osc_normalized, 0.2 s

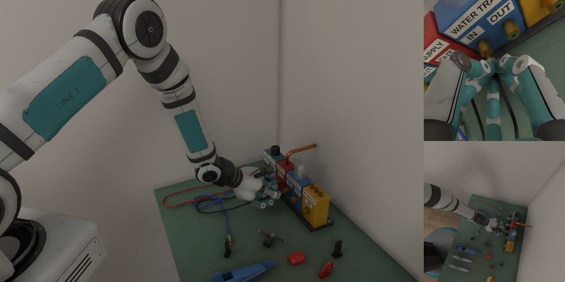R 630 -311 53, 47 -61 -63, -39 50 -77, 7, tips 0 -11 141, 11 -5 145, 9 9 145, -8 8 145, -9 -5 145. Base. Camera -115 -428 662, 81 33 -48, 32 -94 -9

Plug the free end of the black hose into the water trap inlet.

[0.021, -0.023, 0.000, 0.000, 0.000, 0.000, 0.95, 0.000, 0.000, 0.000, 0.000, 0.000, 0.000, 0.000, 0.000, 0.000, 0.000, 0.000, 0.000, 0.000, 0.000, 0.000, 0.000, 0.000, 0.000]
